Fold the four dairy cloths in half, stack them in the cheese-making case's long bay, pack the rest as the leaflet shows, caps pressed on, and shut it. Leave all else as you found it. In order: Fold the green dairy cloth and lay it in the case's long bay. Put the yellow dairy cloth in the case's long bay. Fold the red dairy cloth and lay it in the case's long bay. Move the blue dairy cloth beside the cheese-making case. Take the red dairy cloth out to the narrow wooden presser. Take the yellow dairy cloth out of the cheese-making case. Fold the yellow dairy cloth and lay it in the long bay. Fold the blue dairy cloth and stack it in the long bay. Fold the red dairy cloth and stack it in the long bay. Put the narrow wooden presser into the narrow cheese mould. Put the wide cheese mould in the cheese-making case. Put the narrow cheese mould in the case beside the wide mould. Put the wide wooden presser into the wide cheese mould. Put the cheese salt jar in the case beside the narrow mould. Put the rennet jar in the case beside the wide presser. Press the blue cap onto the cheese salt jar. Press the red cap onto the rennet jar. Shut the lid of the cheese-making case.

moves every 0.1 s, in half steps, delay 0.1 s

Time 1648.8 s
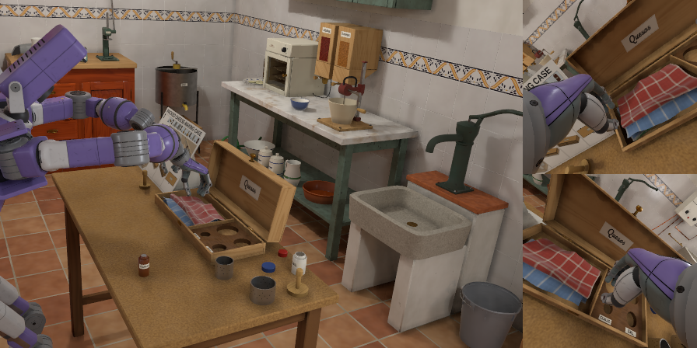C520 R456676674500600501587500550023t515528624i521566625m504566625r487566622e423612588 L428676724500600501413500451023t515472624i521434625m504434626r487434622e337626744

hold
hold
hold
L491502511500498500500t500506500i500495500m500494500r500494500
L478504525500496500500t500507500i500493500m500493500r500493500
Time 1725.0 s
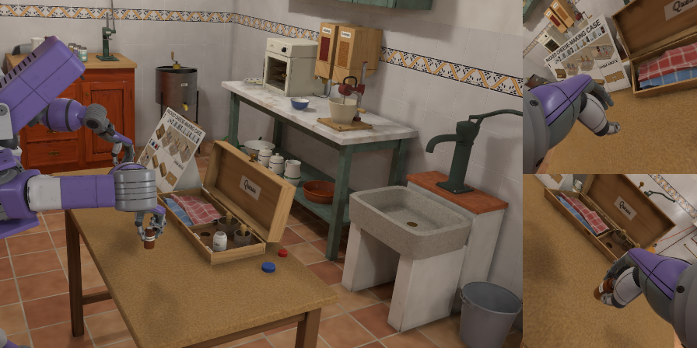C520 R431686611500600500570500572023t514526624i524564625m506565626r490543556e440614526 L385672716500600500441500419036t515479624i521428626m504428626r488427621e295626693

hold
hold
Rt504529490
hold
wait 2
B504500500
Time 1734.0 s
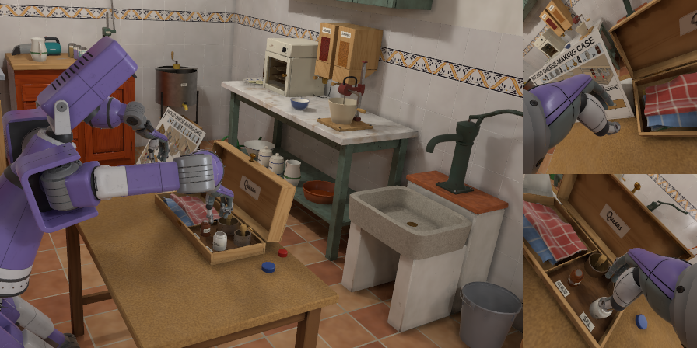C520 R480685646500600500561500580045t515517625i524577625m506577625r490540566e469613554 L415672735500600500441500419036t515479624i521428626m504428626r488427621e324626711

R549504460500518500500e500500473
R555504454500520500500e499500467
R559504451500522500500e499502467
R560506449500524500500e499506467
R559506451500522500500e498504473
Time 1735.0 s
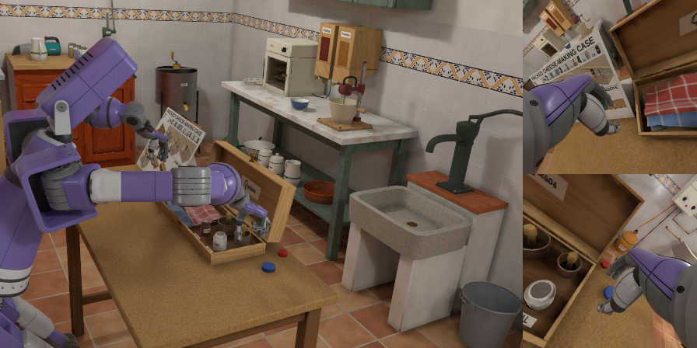C520 R508689624499600500586501552059t515510625i524584625m506584625r490540566e469617542 L415672735500600500441500419036t515479624i521428626m504428626r488427621e324626712

R561542486499518498500
R549550490500514500500e504524526
R533558492500510500500
R518560497
R506556498
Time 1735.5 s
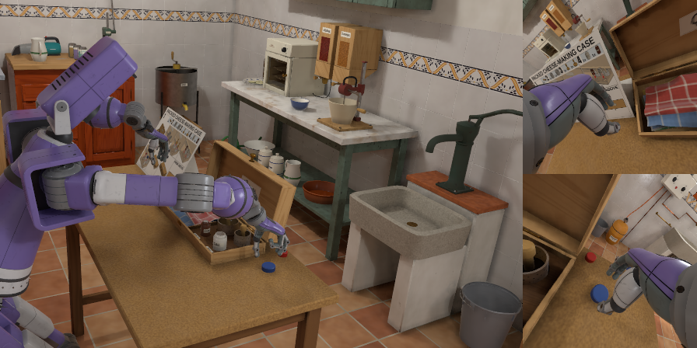C520 R522701621499600500592501540059t515510625i524584625m506584625r490540566e470624548 L415672735500600500441500419036t515479624i521428626m504428626r488427621e324626711

R502542499
R500528500
R500514500
R500504500
hold
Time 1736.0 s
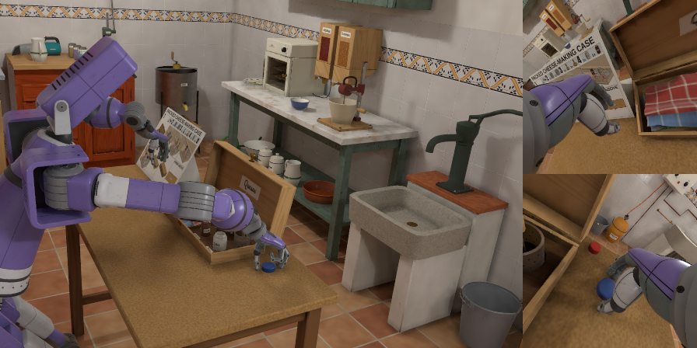C520 R523711620500600500592501539059t515510625i524584625m506584625r490540566e470630550 L415672735500600500441500419036t515479624i521428626m504428626r488427621e324626711

hold
Rt500504500i500497500m500497500
Rt500506500i500495500m500495500
Rt500506500i500495500m500495500
Rt500505500i500495500m500495500
Rt500504500i500495500m500495500
Rt500504500i500495500m500495500
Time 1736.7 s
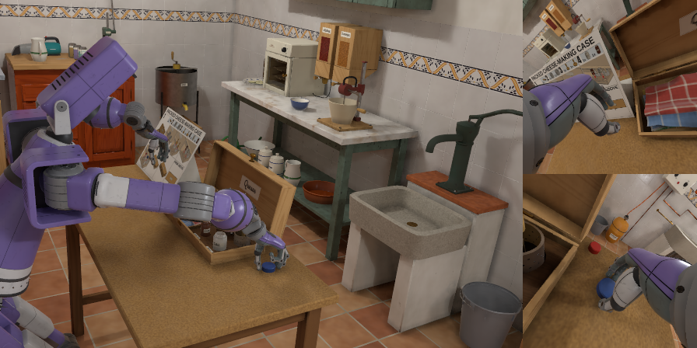C520 R523711620500600500592500539048t515516625i524578625m506579625r490540566e470630550 L415672735500600500441500419036t515479624i521428626m504428626r488427621e324626711

Rt500504500i500495500m500495500
Rt500504500i500495500m500495500
Rt500500499i500495500m500499500
Rt500506499i499498500m500497499
Rt501518496i499494498m500493497r500500498
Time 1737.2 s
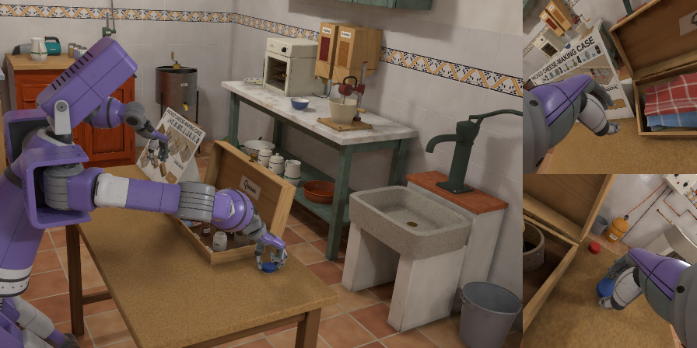C520 R523711620500600500592500539039t515518625i524572626m506573626r490540566e470630550 L415672735500600500441500419036t515479624i521428626m504428626r488427621e324626711

Rt502529493i498489497m500488496r500500497
Rt503529492i498487497m500487496
Rt503529492i498486497m499486496r500500497
Rr500500497
hold
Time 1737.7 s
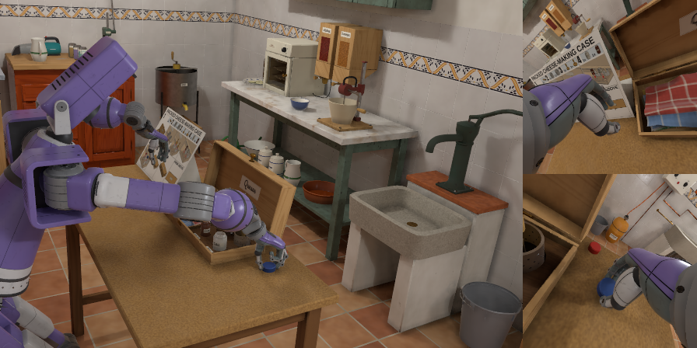C520 R523711620500600500592500539035t515521624i524571625m506572625r490540563e470630550 L415672735500600500441500419036t515479624i521428626m504428626r488427621e324626711

Rm500486495r500500497
hold
hold
Rt502529491r500501498
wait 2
Rr500501499
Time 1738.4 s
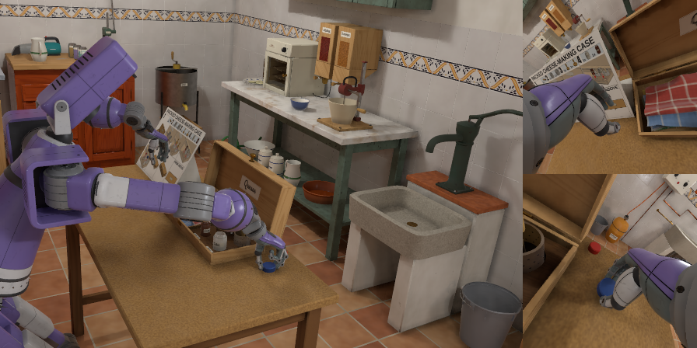C520 R523711620500600500592500539035t515521624i523571625m506572625r490541557e470630550 L415672735500600500441500419036t515479624i521428626m504428626r488427621e324626711

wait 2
R500490500r499501499
R499474498
R499456498e498468488
R496446499
R485444505500494500500
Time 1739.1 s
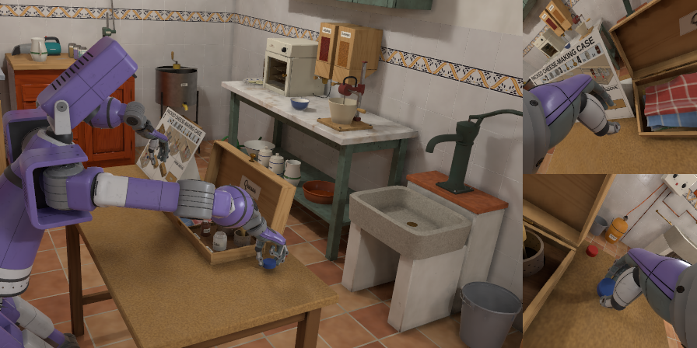C520 R523706620500600500592500539035t515521624i523571625m506572625r489543556e470626548 L415672735500600500441500419036t515479624i521428626m504428626r488427621e324626711

R471450509500488500500
R460454512500482500500
R452458514500478500500
R448460515500476500500
R447462518500476500500
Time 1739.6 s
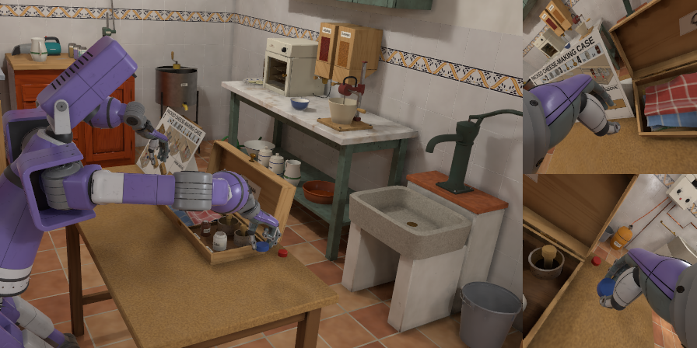C520 R515693622500600500587500550035t515521624i523571625m506572625r489543556e469619543 L415672735500600500441500419036t515479624i521428626m504428626r488427621e324625711

R447470520499476502500e496474493
R446476522499476502500
R443484527501478502500
R442492530500480500500
R441496534500478500500
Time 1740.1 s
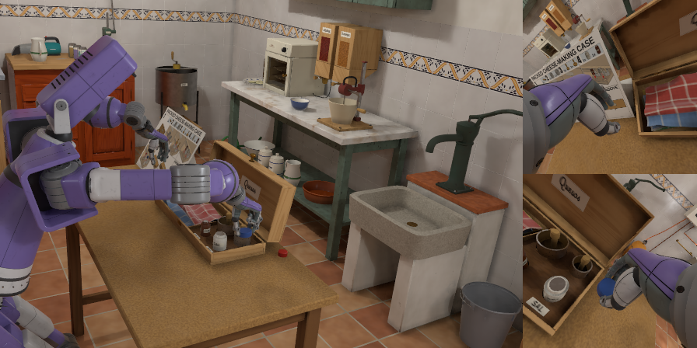C520 R500685628500600500574500567035t515521624i523571625m506572625r489543556e468614541 L415672735500600500441500419036t515479624i521428626m504428626r488427621e324625711

R441498534500478500500
R443502534501478502500e502494520
R446506531501480502500e502494522
R461518524500486500500
R475528516500490500500
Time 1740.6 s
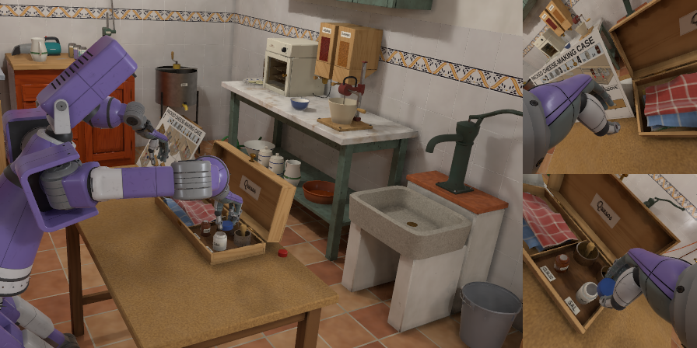C520 R485685637500600500560500580035t515521624i523571625m506572625r489543556e469613545 L415672735500600500441500419036t515479624i521428626m504428626r488427621e324625711

R488530508
R497522503
R498512501
R500504500
Rt501528492m500486496
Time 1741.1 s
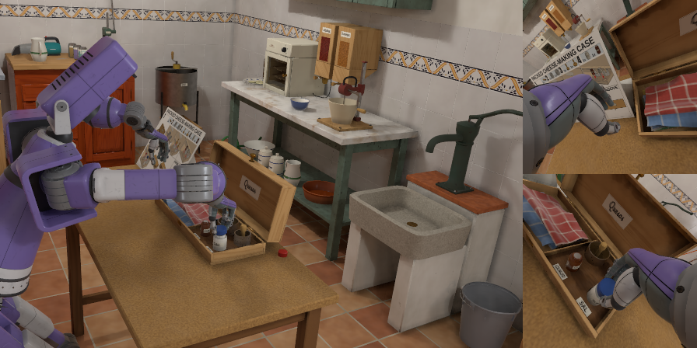C520 R482691639500600500556500583035t515521624i523571625m506572625r489543556e469617548 L415672735500600500441500419036t515479624i521428626m504428626r488427621e324626711

hold
R500500500501500502500
R504500501498500507500
R507500502497500511500
R505502503498500509500
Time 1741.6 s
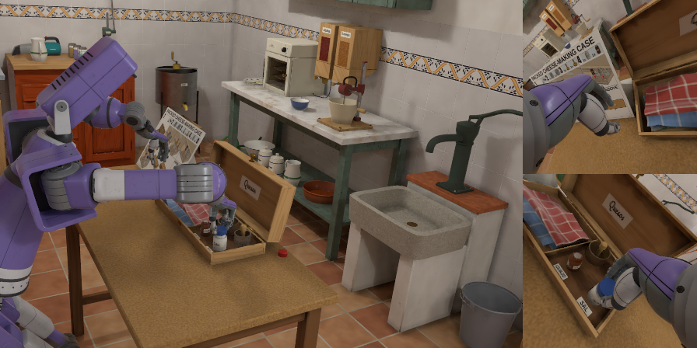C520 R482691639498600499556502583035t514521624i523571625m506572625r489543556e469617548 L415672735500600500441500419036t515479624i521428626m504428626r488427621e324626711

hold
R500504500
R500506500
R500508500
R500508500
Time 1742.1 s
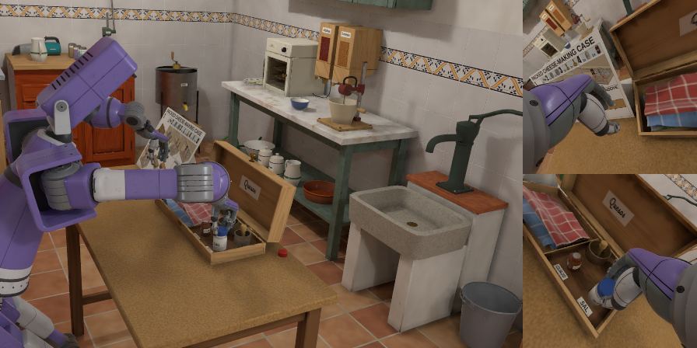C520 R483692639494600499556504583035t514521624i523571625m506572625r489543556e469617549 L415672735500600500441500419036t515479624i521428626m504428626r488427621e324626711

R500508500
R500506500t503528491
R500506500
hold
R500502500
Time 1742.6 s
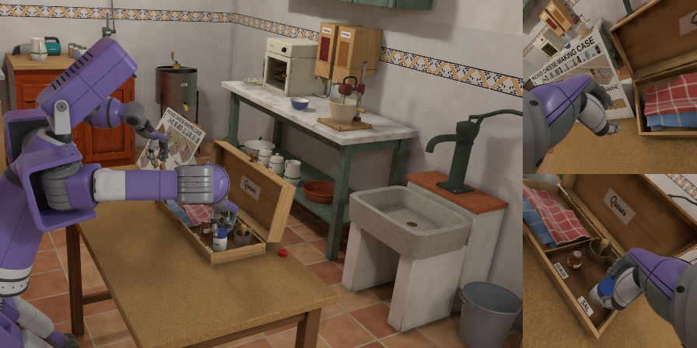C520 R482694639494600499556504583035t514521624i523571625m506572625r489543556e470618549 L415672735500600500441500419036t515479624i521428626m504428626r488427621e324626711

hold
hold
R500502500
R500504500
R500506500t504528492
R502508499
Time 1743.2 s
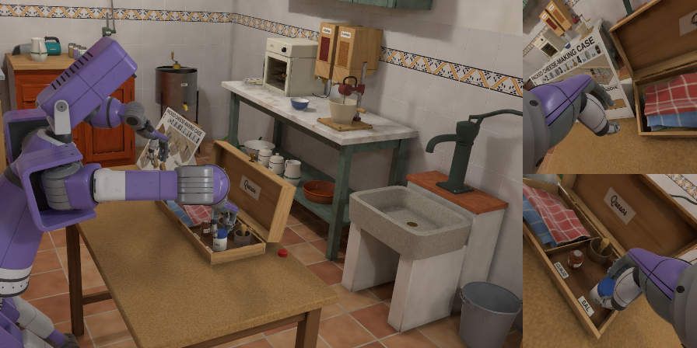C520 R482694639494600499556504583035t514521624i523571625m506572625r489543556e470618549 L415672735500600500441500419036t515479624i521428626m504428626r488427621e324626711

hold
R500510500
R500512500e500498506
hold
hold
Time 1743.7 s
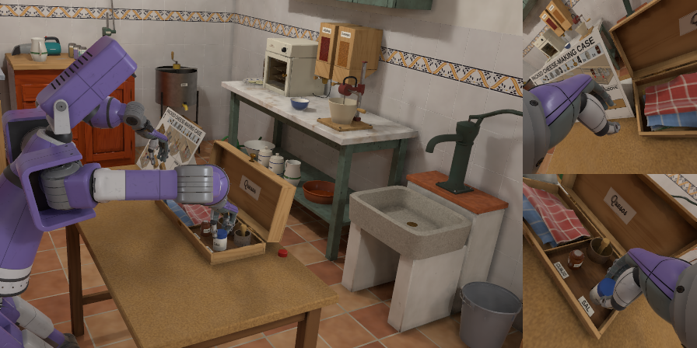C520 R482695639494600499556504583035t515521624i523571625m506572625r489543556e470618549 L415671735500600500441500419036t515479624i521428626m504428626r488427621e324625711

R502510499
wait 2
R502506499
R500502500
R500500500
R502496499
R502494499
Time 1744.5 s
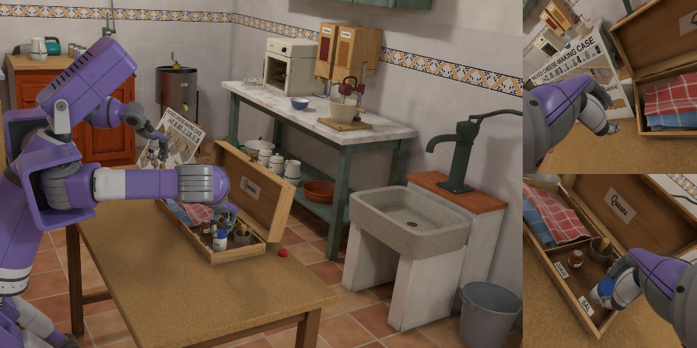C520 R482695639494600499556505583035t515521624i523571625m506572625r489543556e470618550 L415672735500600500441500419036t515479624i521428626m504428626r488427621e324625711

R500492500
hold
hold
hold
R500502500
R500504500
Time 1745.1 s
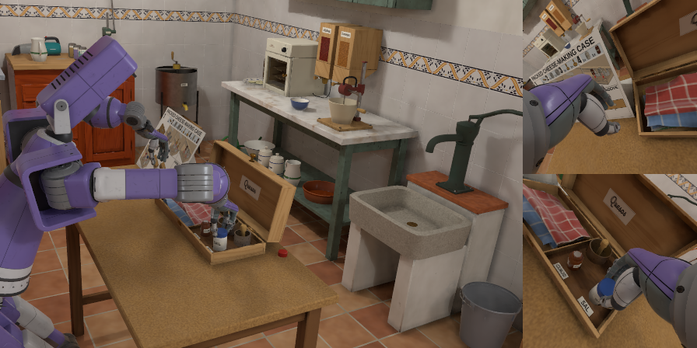C520 R482694639494600499556504583035t515521624i523571625m506572625r489543556e469617549 L415672735500600500441500419036t515479624i521428626m504428626r488427621e324625711

R500506500
hold
R500502500
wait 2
Rt501515497i500493499m500493498
Rt499500500i500499500m500499500
Rt500499500i500501500m500501500
R500500500t500499500i499502500m500502500
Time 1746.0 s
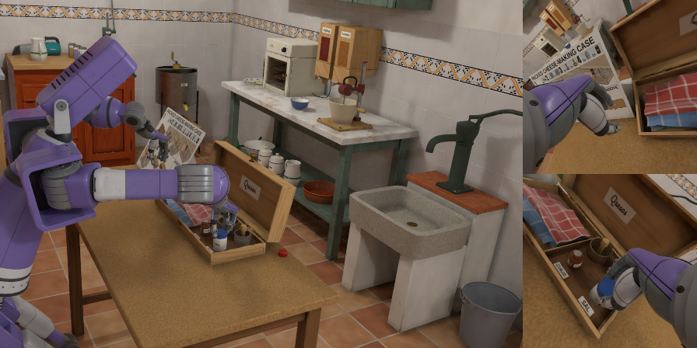C520 R482694639494600499556504583037t515520624i524571625m506572625r489543556e470618549 L415672735500600500441500419036t515479624i521428626m504428626r488427621e324625711

Rt500499500i500502500m500502500
Rt500498500i500503500m500502500
Rt500492500i500508500m500507500r500498504
Rt500494500i500507500r500499505
Rt500496500i500504500m500504500r501499505
